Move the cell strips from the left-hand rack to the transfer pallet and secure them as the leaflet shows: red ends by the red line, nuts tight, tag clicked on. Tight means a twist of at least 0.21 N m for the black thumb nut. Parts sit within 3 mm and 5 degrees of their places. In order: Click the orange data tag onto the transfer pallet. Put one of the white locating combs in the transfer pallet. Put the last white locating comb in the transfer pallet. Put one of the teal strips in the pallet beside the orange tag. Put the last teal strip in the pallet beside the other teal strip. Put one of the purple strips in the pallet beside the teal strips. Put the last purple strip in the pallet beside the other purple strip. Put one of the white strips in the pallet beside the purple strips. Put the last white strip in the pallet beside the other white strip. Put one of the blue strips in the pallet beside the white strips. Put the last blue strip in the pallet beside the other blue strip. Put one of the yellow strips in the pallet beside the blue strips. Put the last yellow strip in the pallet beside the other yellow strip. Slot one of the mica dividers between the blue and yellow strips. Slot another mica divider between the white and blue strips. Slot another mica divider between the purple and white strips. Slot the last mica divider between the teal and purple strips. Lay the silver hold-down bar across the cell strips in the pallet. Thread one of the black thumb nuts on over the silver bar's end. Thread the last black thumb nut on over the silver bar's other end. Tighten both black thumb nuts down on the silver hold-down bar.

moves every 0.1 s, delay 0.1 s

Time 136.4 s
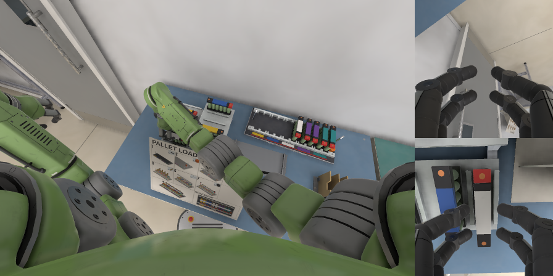C562 R458672352500600500468500405033t518476647i518525646m482524647r482476646e509606294 L371608329468587538423500436017t518516646i518483647m482483646r482516646e427613270 E500562

R501515499t500506500i500496500m500495500r500504500
R501513499t500506500i500496500m500495500r500504500
R501508499t500506500i500496500m500495500r500504500
R501502498t500500499i500496501m500495500r500504501
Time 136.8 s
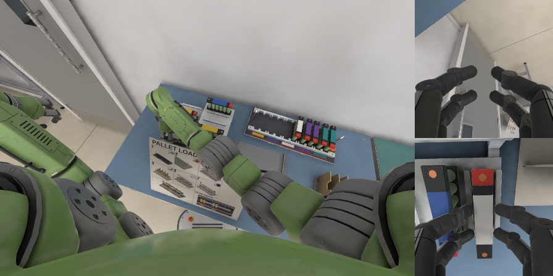C562 R458679352500600499468500405024t518481647i518521646m482520647r482479646e509608294 L371608329468587538423500436017t518516646i518483647m482483646r482516646e427613270 E500562

Ri500496500m500499499r500504500
Ri500495500r500502500
Rt500505499i500494498m500493498r500506498
Rt500512496i500484493m500483494r500517493
Rt500519493i500475488m500474489r500527488
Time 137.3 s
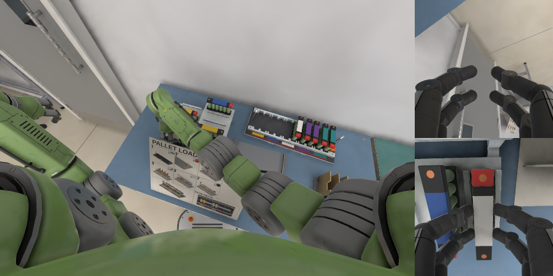C562 R458679352500600500468500405021t518481646i518518647m482518646r482481647e509608294 L371608329468587538423500436017t518516646i518483647m482483646r482516646e427613270 E500562

Rt500520492i500473487m500472487r500529487
Rt500519492r500528487
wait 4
R501498498
hold
hold
hold
R501482499
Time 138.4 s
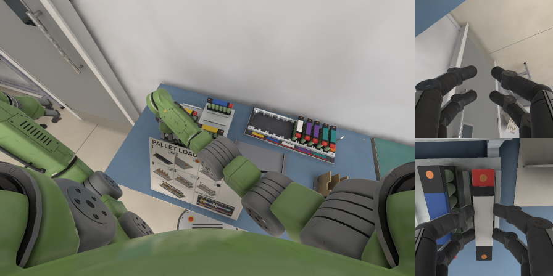C562 R458679352500600500468500405018t518483646i518517646m482517646r482483646e509608294 L371608329468587538423500436017t518516646i518483647m482483646r482516646e427613270 E500562

R501464499
R501448500
R503439499
R508434500500502500500
